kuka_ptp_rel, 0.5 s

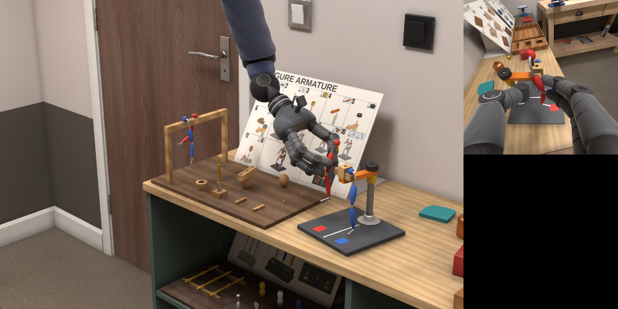R joints 88 43 -146 75 -81 -24 -21, 646 -816 174, -21 -82 -53, -93 34 -16, 10, tips 0 -18 173, 15 9 177, -15 20 178. Torso joints 921. Base. Camera -821 -1634 825, 75 56 -35, 60 -80 -1

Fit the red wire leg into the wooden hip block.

PTP_REL {A1 -2.91, A2 0.34, A3 2.78, A4 -1.74, A5 0.17, A6 -1.37, A7 -0.75}
GRIP(0.0)
